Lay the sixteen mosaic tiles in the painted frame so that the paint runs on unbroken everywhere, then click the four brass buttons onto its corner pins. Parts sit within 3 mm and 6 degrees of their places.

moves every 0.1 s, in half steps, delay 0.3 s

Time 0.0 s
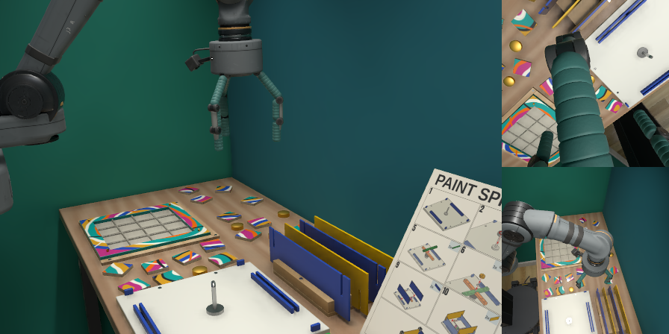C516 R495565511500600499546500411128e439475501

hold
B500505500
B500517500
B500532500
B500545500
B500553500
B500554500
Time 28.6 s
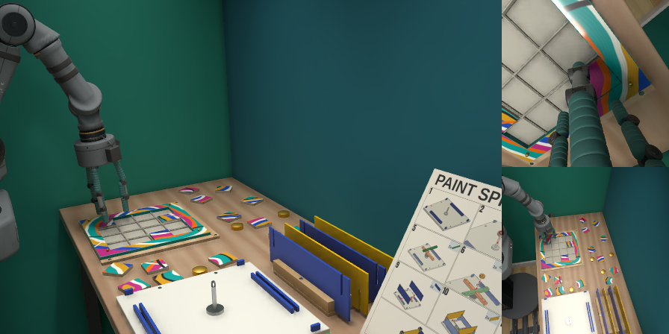C516 R405623583508600504413509451066e368503560

R556486594503442503460
R557492596505438504466
R557496596506438502500
R557500596508438500500
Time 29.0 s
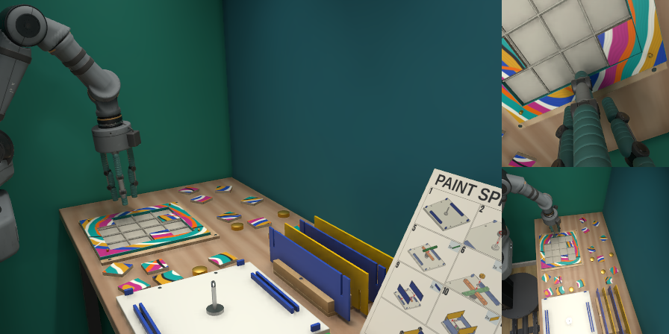C516 R415618600504600507436508424035e377506566

R556502598510438501500
R557506596511440499500
R558510592511440497500
R558512592511438497500
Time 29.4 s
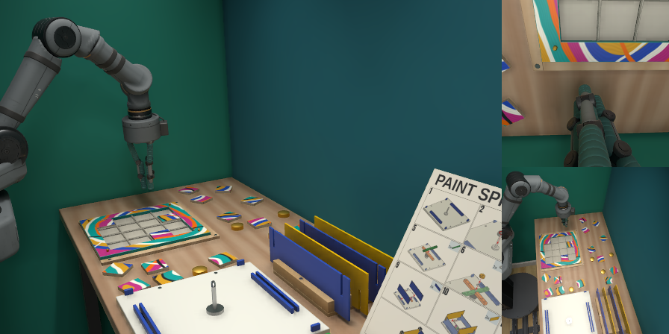C516 R427617621498599511477510403009e392515577

R557514590513440498500
R551518580513448498500
R541520564511456497500
R527522541509472498500
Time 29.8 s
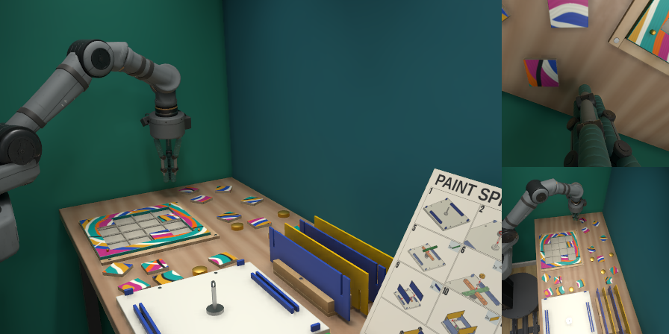C516 R439619641493599515523516404009e407530587

R517522522507486498500
R510512509
hold
R501500502
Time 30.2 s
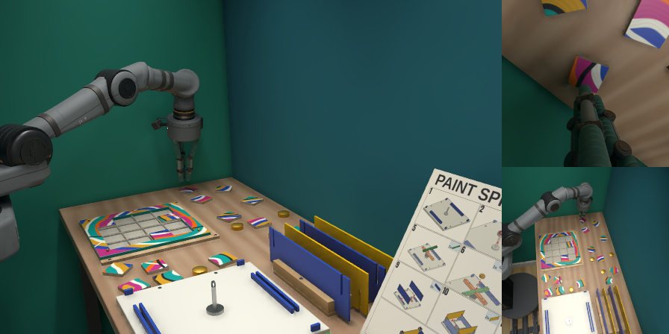C516 R446624650490598518544520413009e415546592

R502500501500500500500
R500500500
hold
R500502500
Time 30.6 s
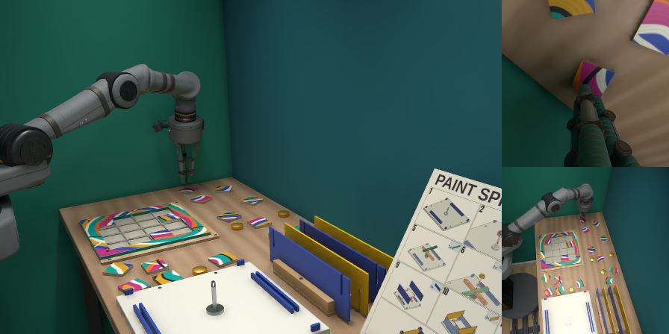C516 R446624651491598518545521413009e415546592

R502510501
R501518502
R501520502
R500518500
R500514500
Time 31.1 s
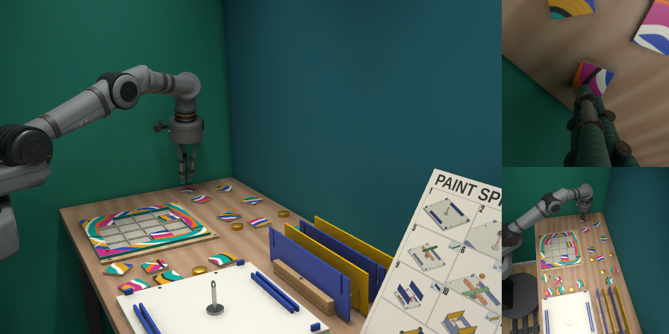C516 R446625651491598518545521413009e416547592

R500508500
R500504500
R500502500
R500502500
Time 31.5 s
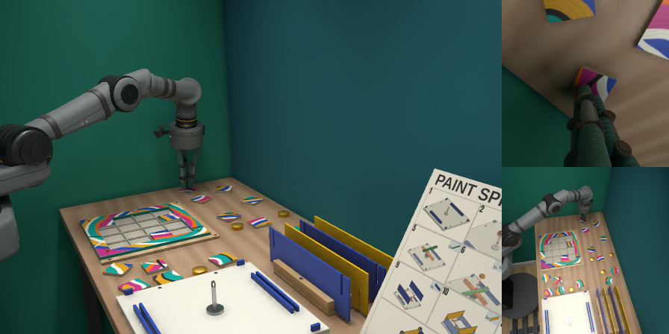C516 R446629651490598518545521413009e416549592

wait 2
R497502495
R493504489
R485504479
R479504471
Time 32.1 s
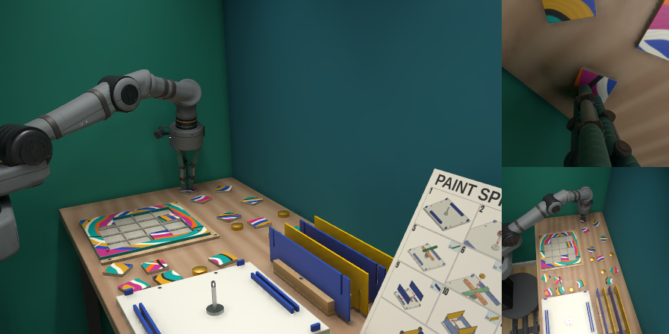C516 R446630651491598518545521413009e416548592

R483504474
R489504482
R495504490
hold
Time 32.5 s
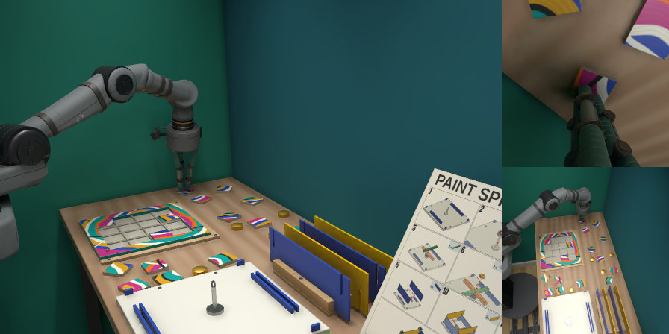C516 R444630647491598519545521413009e413541590

hold
hold
R500496500
R500488500498496499540
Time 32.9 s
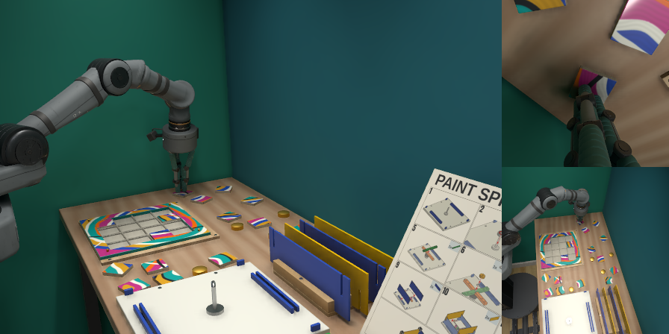C516 R442630644491598519545521413009e412537589

R497480503495474494540
R492478506490448491540
R490484505488436490540
R493490504488440490540
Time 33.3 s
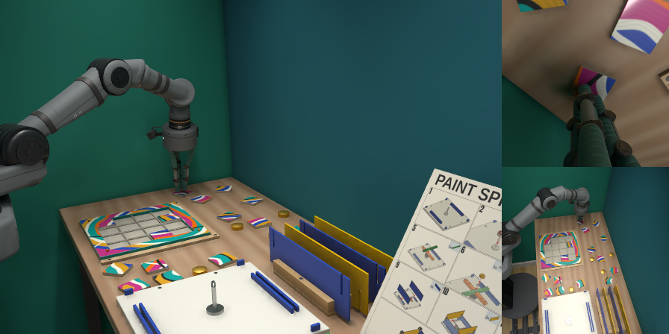C516 R442628644491598517548519415012e412537589

R498496501493464494536
R498500501496488499500
R501500498
hold
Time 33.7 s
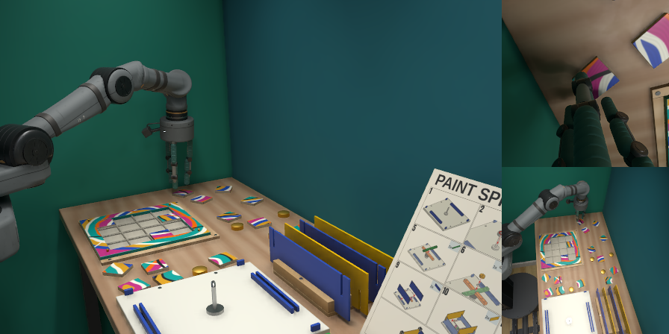C516 R440625646493600505582509443050e411544594

R500500500
hold
R500506500
R502516501
R502522501502502501500
